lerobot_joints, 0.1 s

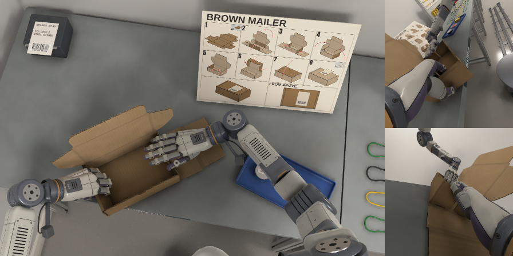R joints 21 15 -29 60 104 -74 -97, 467 -24 4, -10 63 -77, 3 77 64, 28, tips 51 105 74, 26 144 97, 4 153 102, -18 145 98, -40 122 85. L joints 11 42 -25 93 90 -70 -78, 433 203 36, 1 -21 -98, -4 98 -21, 18, tips 16 -33 123, 21 -65 125, 4 -67 125, -12 -64 122, -27 -66 109. Torso joints 840. Camera 129 4 1245, 32 -9 -94, -29 -96 -1
{"right_j1.pos": 21.3, "right_j2.pos": 15.3, "right_j3.pos": -28.8, "right_j4.pos": 60.4, "right_j5.pos": 104.2, "right_j6.pos": -74.3, "right_j7.pos": -97.3, "right_grip.pos": 29, "right_thumb_x.pos": 51.4, "right_thumb_y.pos": 105.4, "right_thumb_z.pos": 74.2, "right_index_x.pos": 26.5, "right_index_y.pos": 143.5, "right_index_z.pos": 96.5, "right_middle_x.pos": 4.2, "right_middle_y.pos": 152.9, "right_middle_z.pos": 102.3, "right_ring_x.pos": -18.0, "right_ring_y.pos": 144.9, "right_ring_z.pos": 97.6, "right_little_x.pos": -39.6, "right_little_y.pos": 122.1, "right_little_z.pos": 85.5, "left_j1.pos": 11.4, "left_j2.pos": 41.6, "left_j3.pos": -25.1, "left_j4.pos": 92.6, "left_j5.pos": 90.1, "left_j6.pos": -70.3, "left_j7.pos": -77.6, "left_grip.pos": 19, "left_thumb_x.pos": 15.7, "left_thumb_y.pos": -32.7, "left_thumb_z.pos": 122.7, "left_index_x.pos": 20.8, "left_index_y.pos": -65.0, "left_index_z.pos": 124.6, "left_middle_x.pos": 4.0, "left_middle_y.pos": -66.9, "left_middle_z.pos": 124.7, "left_ring_x.pos": -12.3, "left_ring_y.pos": -63.7, "left_ring_z.pos": 121.8, "left_little_x.pos": -27.0, "left_little_y.pos": -65.7, "left_little_z.pos": 109.2, "t1.pos": 840.0}

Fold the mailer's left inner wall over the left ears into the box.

{"right_j1.pos": 21.4, "right_j2.pos": 15.2, "right_j3.pos": -28.7, "right_j4.pos": 60.2, "right_j5.pos": 104.1, "right_j6.pos": -74.4, "right_j7.pos": -97.5, "right_grip.pos": 31, "right_thumb_x.pos": 49.6, "right_thumb_y.pos": 104.3, "right_thumb_z.pos": 77.1, "right_index_x.pos": 27.1, "right_index_y.pos": 143.4, "right_index_z.pos": 97.3, "right_middle_x.pos": 4.2, "right_middle_y.pos": 153.0, "right_middle_z.pos": 102.2, "right_ring_x.pos": -17.6, "right_ring_y.pos": 144.8, "right_ring_z.pos": 98.0, "right_little_x.pos": -40.2, "right_little_y.pos": 119.5, "right_little_z.pos": 88.4, "left_j1.pos": 11.4, "left_j2.pos": 41.6, "left_j3.pos": -25.1, "left_j4.pos": 92.5, "left_j5.pos": 90.1, "left_j6.pos": -70.4, "left_j7.pos": -77.6, "left_grip.pos": 0, "left_thumb_x.pos": 16.2, "left_thumb_y.pos": -40.7, "left_thumb_z.pos": 120.2, "left_index_x.pos": 20.8, "left_index_y.pos": -57.0, "left_index_z.pos": 123.1, "left_middle_x.pos": 4.0, "left_middle_y.pos": -62.9, "left_middle_z.pos": 123.7, "left_ring_x.pos": -12.3, "left_ring_y.pos": -60.7, "left_ring_z.pos": 121.8, "left_little_x.pos": -27.0, "left_little_y.pos": -62.8, "left_little_z.pos": 109.2, "t1.pos": 839.6}
